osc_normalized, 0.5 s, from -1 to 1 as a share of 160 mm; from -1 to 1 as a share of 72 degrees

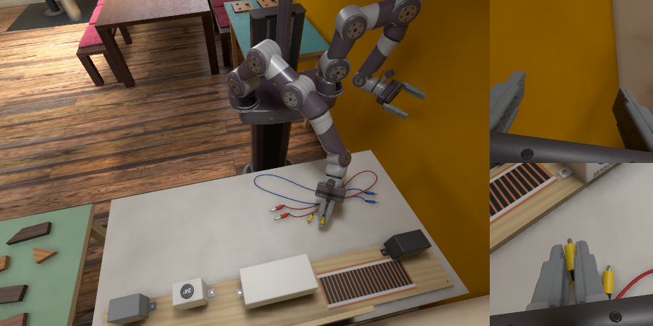R 568 -12 73, 66 -40 -63, -51 -86 1, 13. L 278 436 259, 85 52 -7, 45 -80 -40, 94. Base. Camera 877 -330 897, -60 9 -79, 21 98 -5

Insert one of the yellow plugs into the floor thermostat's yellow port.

[0.145, -0.182, 0.179, 0.002, -0.002, 0.278, 1.00, 0.000, 0.000, 0.000, 0.000, 0.000, 0.000, -1.00, 0.000, 0.000, 0.000]
